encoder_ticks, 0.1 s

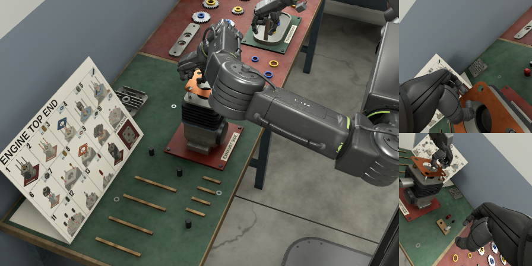R joints 126 84 -121 129 75 -59 35, 450 -296 1072, 0 1 -100, 97 25 1, 16, tips 13 19 104, 13 60 105, 5 36 62, -8 34 55, -18 33 50. L joints 104 5 -111 83 71 -67 84, 578 -57 1029, -4 2 -100, -100 1 4, 9, tips 15 -23 92, 15 -52 91, 5 -37 57, -8 -34 51, -18 -34 46. Torso joints 760. Base. Camera 171 929 1954, 25 -64 -73, -93 -37 1
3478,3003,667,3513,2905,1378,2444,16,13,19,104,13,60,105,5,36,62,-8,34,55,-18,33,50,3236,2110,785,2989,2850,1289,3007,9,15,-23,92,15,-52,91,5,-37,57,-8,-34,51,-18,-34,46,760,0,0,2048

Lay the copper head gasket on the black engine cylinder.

3478,3004,668,3514,2905,1378,2444,16,13,19,104,13,60,105,5,37,62,-8,34,55,-18,33,50,3229,2108,790,2973,2870,1286,2987,0,14,-26,90,16,-47,89,5,-37,57,-8,-34,51,-18,-34,46,761,0,0,2048
